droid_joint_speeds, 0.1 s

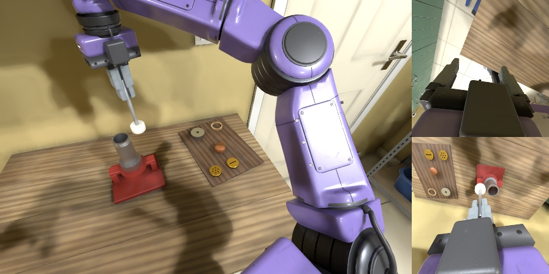R joints 136 17 67 63 83 132 -13, 525 -107 326, -1 -1 -100, -12 99 -1, 9. L joints 161 -16 -38 103 51 -86 -16, 439 390 216, 0 0 -100, 0 -100 0, 94. Torso joints 642. Base. Head -35 44. Camera 118 -46 542, 59 -41 -70, -57 -82 0

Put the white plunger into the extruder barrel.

[-0.10, -0.32, -0.05, -0.42, 0.00, 0.07, -0.42, 1.00, 0.00, -0.01, 0.00, 0.00, 0.00, 0.00, 0.00, 0.00, 0.000, 0.000, 0.000, 0.00, 0.00, 0.00]
